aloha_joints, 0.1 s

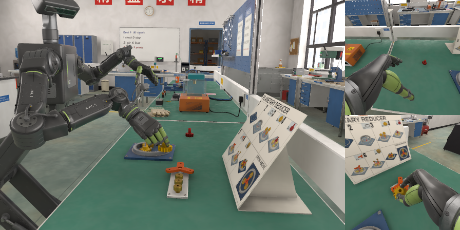R joints 6 55 -12 124 15 -79 109, 484 -363 103, 54 26 -80, 45 -90 1, 8, tips 15 30 124, 15 62 125, 7 44 63, -10 43 56, -22 41 51. L joints 22 69 0 127 74 -73 62, 437 272 254, 12 -53 -84, -98 -22 -1, 96, tips 15 12 123, 21 -106 124, 4 -106 125, -13 -107 122, -28 -104 102. Torso joints 403. Base. Camera 399 -1332 399, 11 97 -20, 99 -11 2
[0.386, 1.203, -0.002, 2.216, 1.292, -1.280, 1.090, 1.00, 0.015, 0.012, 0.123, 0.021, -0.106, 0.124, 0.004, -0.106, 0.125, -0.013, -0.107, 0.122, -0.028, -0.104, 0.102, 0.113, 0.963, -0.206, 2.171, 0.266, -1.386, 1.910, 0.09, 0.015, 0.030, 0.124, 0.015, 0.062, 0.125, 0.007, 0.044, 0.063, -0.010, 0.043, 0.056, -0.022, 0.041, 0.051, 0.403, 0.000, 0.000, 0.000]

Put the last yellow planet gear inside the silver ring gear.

[0.381, 1.202, 0.000, 2.216, 1.291, -1.278, 1.089, 1.00, 0.015, 0.012, 0.123, 0.021, -0.106, 0.124, 0.004, -0.106, 0.125, -0.013, -0.107, 0.122, -0.028, -0.104, 0.102, 0.204, 0.872, -0.325, 2.223, 0.195, -1.484, 1.904, 0.00, 0.016, 0.037, 0.122, 0.016, 0.055, 0.123, 0.007, 0.045, 0.064, -0.010, 0.043, 0.057, -0.021, 0.041, 0.052, 0.404, 0.000, 0.000, 0.000]
